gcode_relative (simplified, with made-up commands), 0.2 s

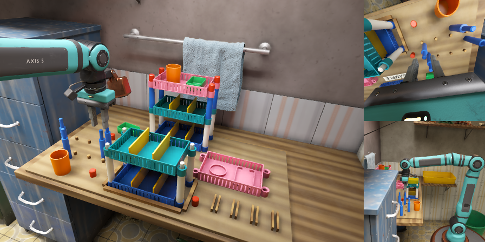R 554 76 159, 0 0 -100, -24 97 0, 32. Camera 111 -514 563, 75 46 -48, 55 -84 5

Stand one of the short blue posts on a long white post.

G91 G1 X-0.1 Y0.4 Z-16.2
